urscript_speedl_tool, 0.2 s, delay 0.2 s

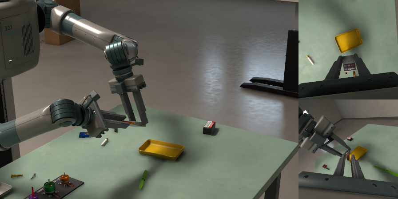R -95 689 1543, 65 41 64, 39 55 -74, 19. L -44 721 1617, 28 95 -11, 76 -29 -59, 45. Camera 857, 0 37 93, 100 1 0

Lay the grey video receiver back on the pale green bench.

speedl(in_tool([0.001, 0.003, 0.002, 0.01, -0.05, 0.01]), a=5) # right
rq_move(254) # right
speedl(in_tool([0.000, 0.000, 0.000, 0.00, 0.00, 0.00]), a=5) # left
rq_move(186) # left
